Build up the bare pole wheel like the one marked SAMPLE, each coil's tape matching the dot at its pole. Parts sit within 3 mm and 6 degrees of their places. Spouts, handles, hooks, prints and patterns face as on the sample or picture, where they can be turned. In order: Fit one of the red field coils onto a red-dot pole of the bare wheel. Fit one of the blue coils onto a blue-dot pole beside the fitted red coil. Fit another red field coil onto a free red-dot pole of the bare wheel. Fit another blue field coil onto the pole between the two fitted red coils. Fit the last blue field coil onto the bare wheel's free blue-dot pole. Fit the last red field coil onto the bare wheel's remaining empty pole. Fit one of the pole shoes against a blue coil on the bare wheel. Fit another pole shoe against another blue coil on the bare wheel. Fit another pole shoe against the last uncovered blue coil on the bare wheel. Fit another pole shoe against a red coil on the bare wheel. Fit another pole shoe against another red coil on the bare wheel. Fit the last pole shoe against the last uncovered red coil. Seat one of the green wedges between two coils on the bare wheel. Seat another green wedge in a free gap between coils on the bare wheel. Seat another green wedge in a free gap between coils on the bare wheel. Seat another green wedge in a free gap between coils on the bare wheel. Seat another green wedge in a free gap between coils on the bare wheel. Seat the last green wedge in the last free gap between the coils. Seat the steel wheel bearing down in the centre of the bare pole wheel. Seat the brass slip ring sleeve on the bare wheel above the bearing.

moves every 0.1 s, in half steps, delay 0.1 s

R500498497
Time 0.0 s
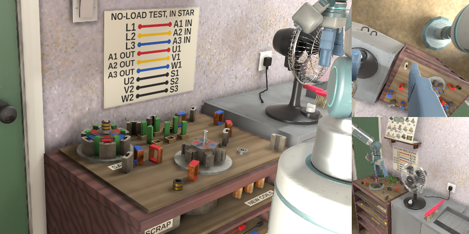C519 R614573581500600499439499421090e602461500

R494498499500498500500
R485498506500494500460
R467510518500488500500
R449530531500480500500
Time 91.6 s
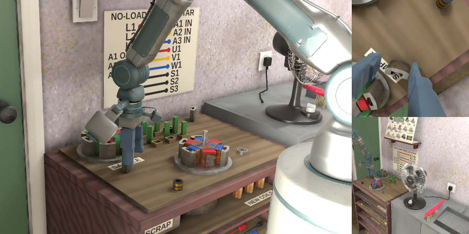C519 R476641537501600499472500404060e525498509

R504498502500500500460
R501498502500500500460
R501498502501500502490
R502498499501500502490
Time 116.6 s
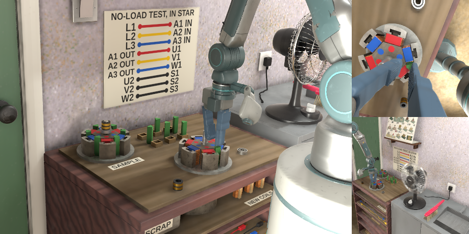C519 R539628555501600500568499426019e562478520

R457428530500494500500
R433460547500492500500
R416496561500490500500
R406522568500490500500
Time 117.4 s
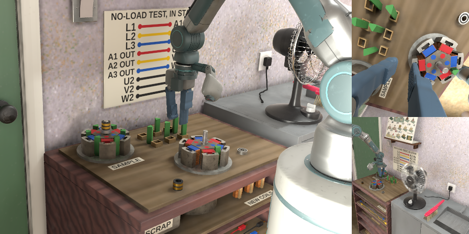C519 R510623576501600499575499434028e552486524

R408530567502490503500
R422524557502492503500
R444518542502494503500
R470508521
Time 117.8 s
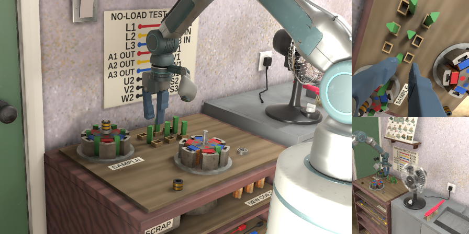C519 R493629589501600499580499440028e542502532

R489502505
hold
hold
R500506500
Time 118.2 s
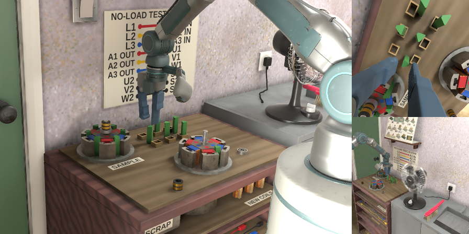C519 R491630591500600500580500440028e540505534

R500518500
R498532501
R498536501502500499500
R498530501
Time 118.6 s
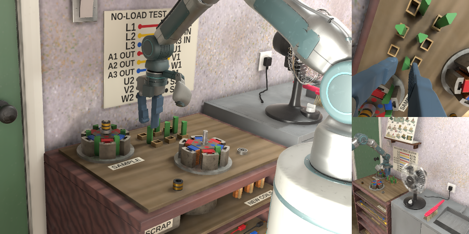C519 R490634592500600500580500440028e539508535

R499514498500500500472
R499504498
hold
hold
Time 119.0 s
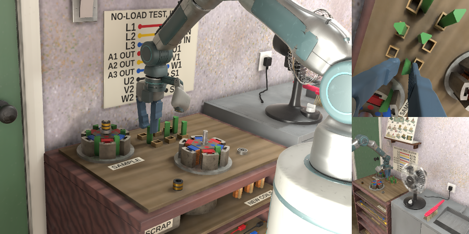C519 R490638592500600500580500440016e538511536

hold
hold
hold
R500480497
R500458497
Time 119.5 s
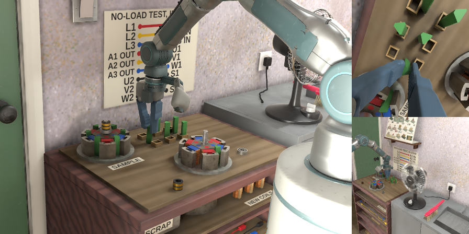C519 R490638592500600500580500440014e538511536

R507428495
R516414489500502500500
R539420475500506500500
R565446460499510498500
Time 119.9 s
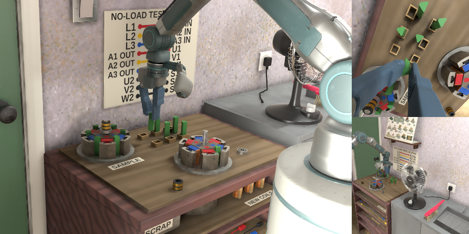C519 R492624591500600500580500440014e541503533

R588474448498514497500
R599494443498516497500
R600506440498516497500
R595508444499516498500
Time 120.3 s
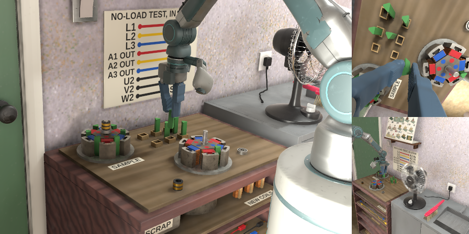C519 R509620581501600500573499432014e550490527

R576506455499512498500
R551504469499508498500
R525502483
R507500493499502498500
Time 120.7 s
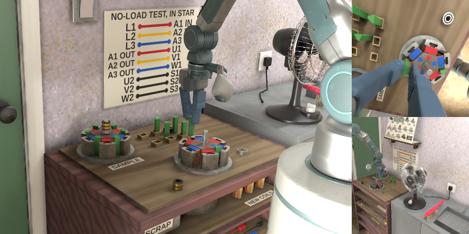C519 R522621573501600499568499427014e557483524

R500498497
hold
hold
R500502497499500498500
R500508497
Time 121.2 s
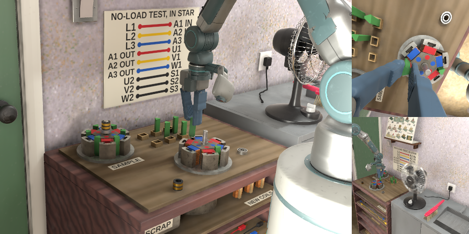C519 R523621573502600499568498426014e557483524

R500516497
R500520497
R500528497
R500534497
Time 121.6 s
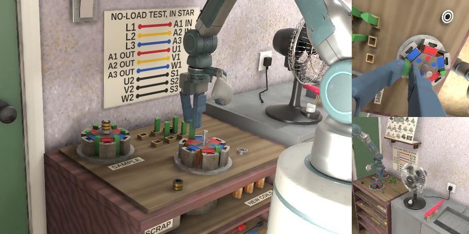C519 R523625573502600498568497426014e556485525

R500542497
R500546497
R500534497
R500518497
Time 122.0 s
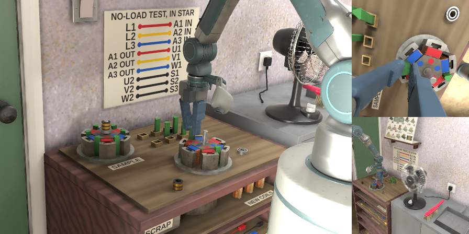C519 R523630573502600498568497426014e554488528

hold
hold
R500504497
R500500497499500498510
R500498497499500498505
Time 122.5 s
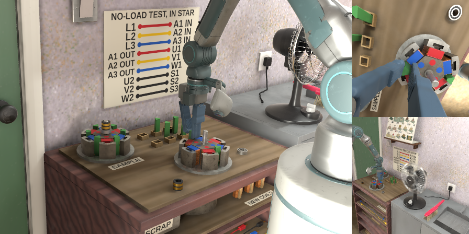C519 R523632573502600498568497426014e553489529

hold
R502496496
hold
hold
